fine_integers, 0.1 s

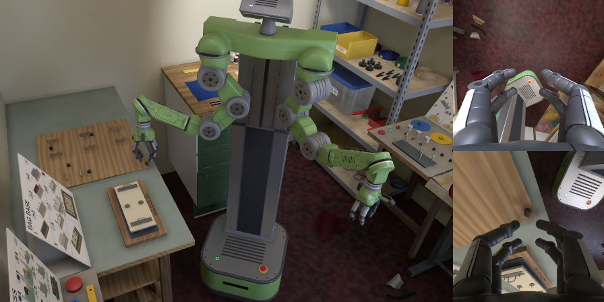R 169 -480 886, 16 5 -98, -30 95 0, 25, tips 18 -21 146, 18 20 147, -18 20 147, -18 -20 147. L 325 472 945, 0 0 -100, 85 -52 0, 40, tips 18 28 147, 18 -28 146, -18 -28 146, -18 28 146. Base. Camera 1499 196 2031, -78 -17 -60, -25 97 4
16859,-47986,88551,-4565,29342,423,2545,1843,-2124,14641,1842,2021,14654,-1842,1984,14675,-1842,-1988,14695,32527,47174,94472,27400,15323,53,3951,1842,2760,14693,1842,-2791,14614,-1842,-2791,14614,-1842,2795,14613,0,0,0

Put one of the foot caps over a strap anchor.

16829,-48065,87762,-4566,29339,427,2576,1842,-2043,14646,1842,2079,14668,-1842,2040,14689,-1842,-2043,14709,32520,47167,94481,27403,15325,51,3973,1842,2759,14697,1842,-2824,14621,-1842,-2824,14621,-1842,2827,14620,-1,15,2
